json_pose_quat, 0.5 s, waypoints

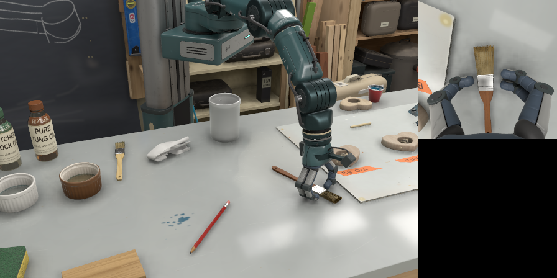R 536 -381 -1, 16 -7 -99, -38 -93 1, 39, tips 0 -27 108, 10 26 109, -10 25 107. Camera 677 -1172 548, -41 78 -47, 89 45 -2
{"arm": {"position": [0.536, -0.381, -0.001], "rotation": [0.019, 0.978, -0.192, 0.084], "gripper": 0.039, "thumb": [0.000, -0.027, 0.108], "index": [0.010, 0.026, 0.109], "middle": [-0.010, 0.025, 0.107]}}

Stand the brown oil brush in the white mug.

{"arm": {"position": [0.536, -0.380, -0.003], "rotation": [0.020, 0.977, -0.196, 0.084], "gripper": 0.025, "thumb": [0.000, -0.022, 0.108], "index": [0.010, 0.017, 0.109], "middle": [-0.010, 0.019, 0.109]}}
